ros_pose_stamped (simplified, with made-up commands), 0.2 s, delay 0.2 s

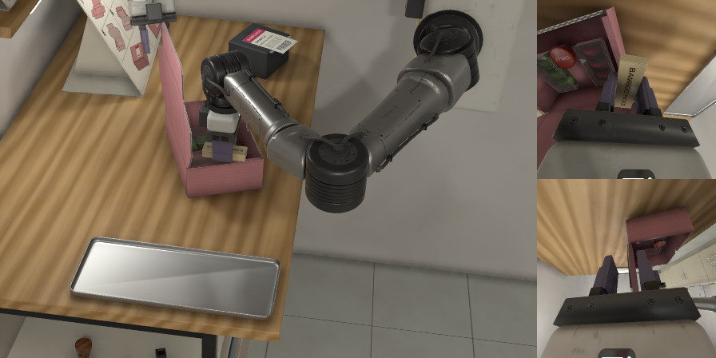R 645 65 172, -20 40 -89, -92 -40 3, 32. L 444 328 113, 0 0 -100, -1 100 0, 29. Base. Camera 201 1727 1123, 9 -79 -60, -99 -15 5
right_pose: {position: {x: 0.6453, y: 0.0653, z: 0.1724}, orientation: {x: -0.813, y: 0.535, z: 0.201, w: 0.115}}
right_gripper: {position: 0.0320}
left_pose: {position: {x: 0.4444, y: 0.3279, z: 0.1129}, orientation: {x: 0.003, y: -1.000, z: 0.000, w: 0.001}}
left_gripper: {position: 0.0289}
base: {forward: 0.0000, left: 0.0000, turn_left: 0.000}

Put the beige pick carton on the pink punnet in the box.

right_pose: {position: {x: 0.6451, y: 0.0650, z: 0.1722}, orientation: {x: -0.813, y: 0.535, z: 0.201, w: 0.115}}
left_pose: {position: {x: 0.4764, y: 0.2716, z: 0.0838}, orientation: {x: 0.207, y: -0.978, z: 0.002, w: -0.002}}
left_gripper: {position: 0.0231}
base: {forward: -0.0001, left: 0.0000, turn_left: 0.000}
